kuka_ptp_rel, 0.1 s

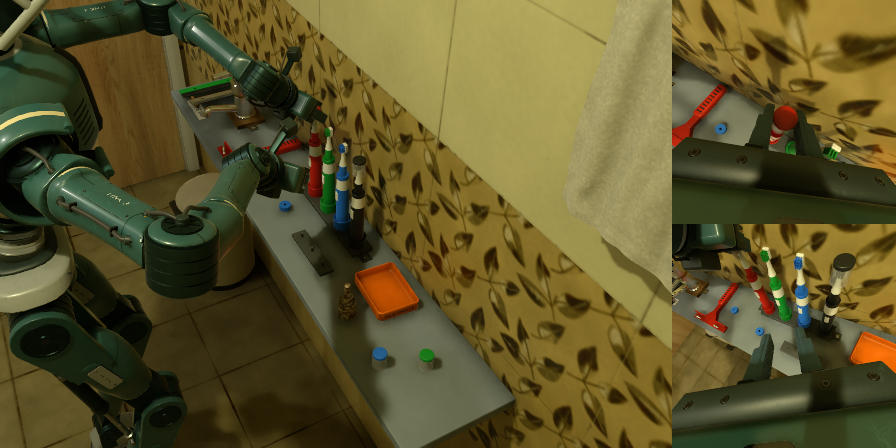R joints 112 72 -126 131 -128 30 44, 460 -191 227, 62 46 -64, 59 -81 -2, 29. L joints 92 0 -100 77 -131 88 100, 593 -20 226, 67 25 -70, 34 -94 -1, 26. Torso joints 456. Camera 48 -1097 1003, 36 65 -67, 88 -48 0

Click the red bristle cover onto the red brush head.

R: PTP_REL {A1 -2.83, A2 1.79, A3 2.49, A4 -1.14, A5 2.02, A6 -0.27, A7 -3.80}
R: GRIP(46.6)
L: PTP_REL {A1 -0.41, A2 -0.20, A3 -0.27, A4 -0.44, A5 -0.29, A6 -0.38, A7 0.10}
L: GRIP(1.5)
SET_torso({t1 2.2})
